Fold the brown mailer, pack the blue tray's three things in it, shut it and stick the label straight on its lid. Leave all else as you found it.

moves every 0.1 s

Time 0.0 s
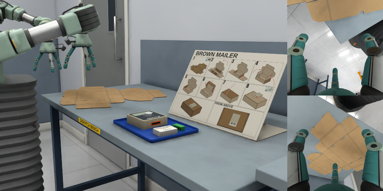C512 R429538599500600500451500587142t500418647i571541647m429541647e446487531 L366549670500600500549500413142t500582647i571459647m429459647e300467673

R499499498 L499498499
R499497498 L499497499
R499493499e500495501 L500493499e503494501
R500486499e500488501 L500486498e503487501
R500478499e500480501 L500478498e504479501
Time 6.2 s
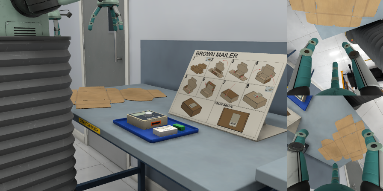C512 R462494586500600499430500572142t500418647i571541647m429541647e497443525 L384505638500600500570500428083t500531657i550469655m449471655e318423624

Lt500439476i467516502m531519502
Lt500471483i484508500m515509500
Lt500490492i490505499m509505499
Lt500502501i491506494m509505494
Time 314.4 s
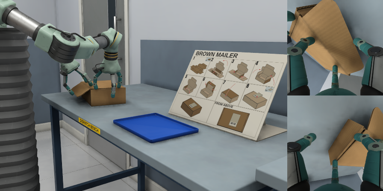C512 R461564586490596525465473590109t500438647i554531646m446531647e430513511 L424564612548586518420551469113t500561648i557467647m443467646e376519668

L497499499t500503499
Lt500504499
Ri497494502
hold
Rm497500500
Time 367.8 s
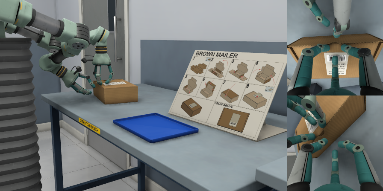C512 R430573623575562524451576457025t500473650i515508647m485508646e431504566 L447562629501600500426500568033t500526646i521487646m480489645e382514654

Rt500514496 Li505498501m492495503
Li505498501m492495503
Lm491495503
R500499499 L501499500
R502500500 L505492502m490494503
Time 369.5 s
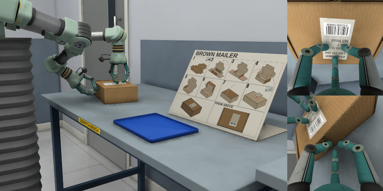C512 R436574624574562528454576454019t500482647i515508647m485508646e434502564 L468561637500600500422500563037t500527647i524487647m478488646e397500636

Lm498498502
Lm497498502
Lm497497502
Lm496497502
Li498499500m496496502
R500500500 Lt500501500m495496502
Li497499500
Lm494495503
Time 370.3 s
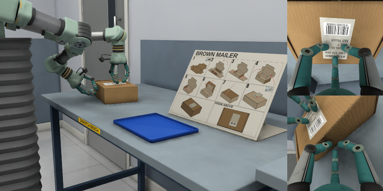C512 R436574625574562528454576454019t500482647i515508647m485508646e434502563 L468561637500600500422500563036t500527646i524487646m479488646e397500636

hold
R500499499 Lm493494503
hold
Lm492494503
Lm492493504
L493505498m491493504
L489505496
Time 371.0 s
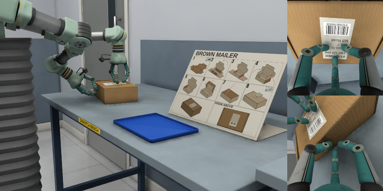C512 R436574624573562528454576454019t500482647i515508647m485508646e434502563 L468561637501600500422500563036t500527646i523486646m479488646e397501637

L485505495m491493504
L482505494i501500500m492494503
L480505493m494495503
L479506492m498497502
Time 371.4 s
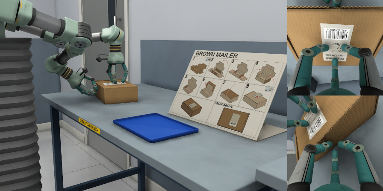C512 R436574625573562528454576454019t500483647i515508647m485508646e434502563 L465561636502600501422501563043t500528647i522486646m470482648e393505642

L479506492m503500501
L479506492t500499500m508504500
L480506492m513507499
L480506493m516509498
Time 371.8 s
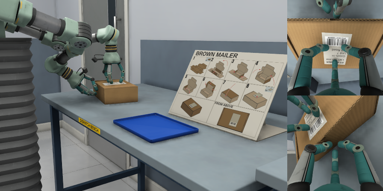C512 R436574625573562528454576454018t500483646i515508647m485508646e434502563 L460561634503600501422502563049t500527647i523486646m463478650e389509647

L480505493m517510497
L480505493m516510496
L481504493m513508496
L482503493
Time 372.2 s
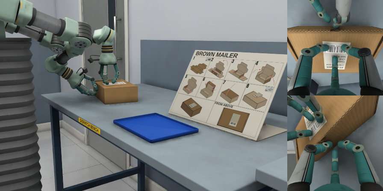C512 R436574625573562528454576454018t500483646i515508647m485508646e434502563 L454562632502600500422501563034t500526646i522486646m481488646e386512650

L486502494
L490502496t500501500i502501500m496498501
Lt500502501i502501501m493497502
Li503501501
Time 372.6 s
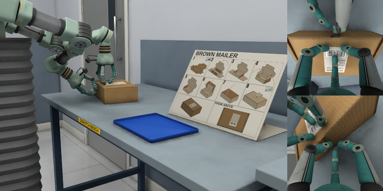C512 R436574625573562528454576454018t500483646i515508647m485508646e434502563 L451562631501600500422500563032t500526646i521486646m482489645e384513651

Lm494497502
Li504500501m494497502
Rt500497500i502502500m498502500 L498501499t500503500i505499501m492495502
R493494497t500489500i509506500m491506500 L497493500t500513500i514494501m483490502
R485488493t500481500i516510500m483510500 L497481502t500524500i523488501m473485501
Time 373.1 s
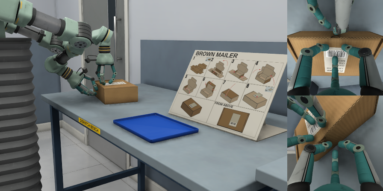C512 R436574624573562528454576454023t500480646i517510647m483510646e434502563 L451562631500600500422500563041t500530647i526486646m477486646e384513652

R485475486t500471499i522513500m478512500 L493467513t500517500i519489500m473485500
R490463478t500478500 L488456527t500508499i508495499m489494499
R498452472t500489500m490506500 L483450538t500499500i499499500m501501500
R503447469t500499501 L481448544i496501500m506504500
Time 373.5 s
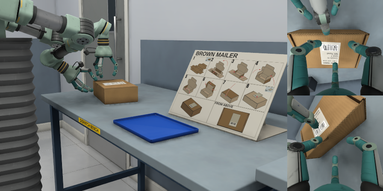C512 R433565619573562529454576454073t500453646i538522647m463521647e437497562 L448550637500600500422500563081t500546646i542477647m456475646e382505659

R506445468 L480447545m505503500
R507444468t500501500 L481448545e485465530
R508444468 L485460534
R507444468 L490476520m501500500
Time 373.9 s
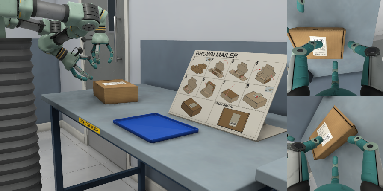C512 R435548609573562529454576454074t500455647i539523647m462522647e444482556 L443535652501600500422500563074t500545647i539477647m460477646e377494670

R505457475 L495489507
R503474484
hold
hold
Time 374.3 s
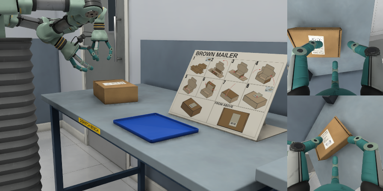C512 R437537603573562528454576454074t500455647i539523647m462522647e446472552 L442532654500600500422500563074t500545647i539477647m461477646e376492672

hold
hold
hold
hold
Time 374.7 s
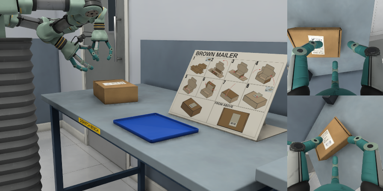C512 R437537603573562528454576454074t500455647i539523647m462522647e446471552 L442533654500600500422500563074t500545647i539477647m461477646e376492672

R498498498 L501498499
hold
hold
R499499498 L500499498
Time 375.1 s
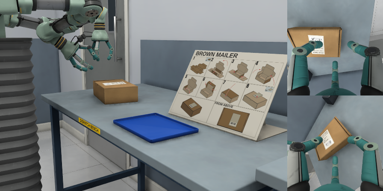C512 R436537603573562528454576454074t500455647i539523647m462522647e446471552 L442532654500600500422500563074t500545647i539477647m461477646e376492671

hold
hold
hold
L499498499
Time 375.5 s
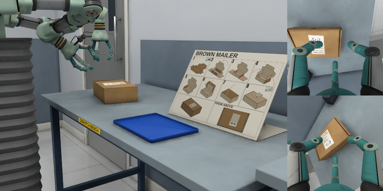C512 R437537603573562528454576454074t500455647i539523647m462522647e446471552 L442533654500600500422500563074t500545647i539477647m461477646e377492671

hold
hold
hold
hold
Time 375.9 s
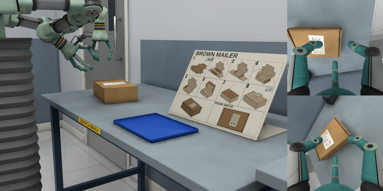C512 R437537603573562528454576454074t500455647i539523647m462522647e446471552 L442533654500600500422500563074t500545647i539477647m461477646e377492671

done
